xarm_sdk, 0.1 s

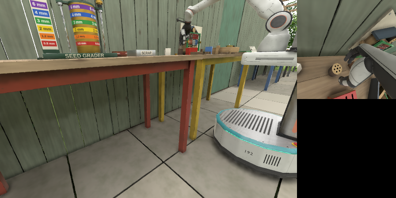R 818 -65 925, -1 0 -100, 71 -70 0, 70, tips 21 21 177, 34 112 178, 9 112 178, -14 57 94, -30 55 84. Base. Camera -35 1263 807, 69 -64 -33, -68 -73 -2
arm.set_servo_cartesian([817.9, -65.3, 924.7, -179.7, 0.3, 45.6])
arm.set_gripper_position(439)
arm.move_thumb(21.1, 20.6, 176.6)
arm.move_index(33.8, 112.1, 178.1)
arm.move_middle(9.2, 112.4, 177.9)
arm.move_ring(-14.3, 57.2, 93.7)
arm.move_little(-30.2, 55.4, 84.3)
base.move(0.0, 0.0, 0.0)

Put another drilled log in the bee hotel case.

arm.set_servo_cartesian([833.8, -53.5, 907.6, -179.8, -0.4, 44.6])
arm.set_gripper_position(440)
arm.move_thumb(21.5, 20.4, 176.6)
arm.move_index(33.8, 112.2, 178.0)
arm.move_middle(9.2, 113.1, 177.9)
arm.move_ring(-14.4, 57.0, 93.2)
arm.move_little(-30.1, 55.6, 84.0)
